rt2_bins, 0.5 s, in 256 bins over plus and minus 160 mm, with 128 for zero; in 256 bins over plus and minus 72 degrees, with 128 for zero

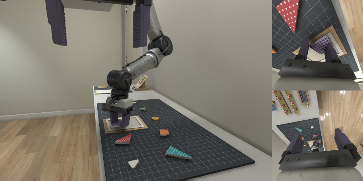R 600 50 338, 0 0 -100, 0 -100 0, 94. L 247 135 49, 0 0 -100, -74 -67 0, 49. Base. Camera 821 32 314, -93 28 -22, 28 96 1

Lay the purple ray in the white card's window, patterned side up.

0 128 128 128 128 128 128 0 114 128 120 128 128 128 128 128 128 128
